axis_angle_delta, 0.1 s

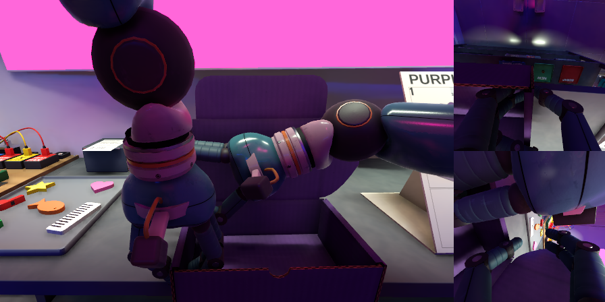R 479 66 97, 10 91 -41, 4 40 91, 36, tips 0 -20 142, 12 33 146, -12 34 147. L 411 52 28, 13 -3 -99, 0 100 -3, 6, tips 0 12 145, 12 -11 145, -12 -11 145. Base. Head 0 17. Camera 199 0 246, 96 0 -29, 0 -100 0

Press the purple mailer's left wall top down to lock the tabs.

right position: 0.3 -0.1 -1.3; rotation: -0.98 0.14 0.10 0.5; gripper: 6.1; thumb: 0.0 -2.6 0.4; index: 0.0 0.0 0.0; middle: 0.0 0.0 0.0
left position: 0.1 0.0 0.1; rotation: -0.85 0.49 -0.18 0.1; gripper: 0.0; thumb: 0.0 -0.6 -0.2; index: 0.0 0.4 -0.1; middle: 0.0 0.6 -0.2
base: 0.0 0.0 0.0
